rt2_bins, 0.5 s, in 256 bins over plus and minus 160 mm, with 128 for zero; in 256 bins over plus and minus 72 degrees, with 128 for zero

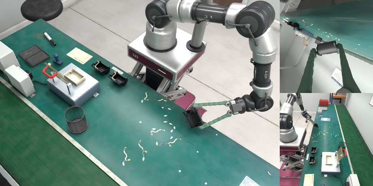R 250 369 80, 70 -65 -30, 39 70 -60, 76. Camera 884 546 982, -49 -38 -78, -64 77 2

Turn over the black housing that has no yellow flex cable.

0 131 160 112 174 90 107 82
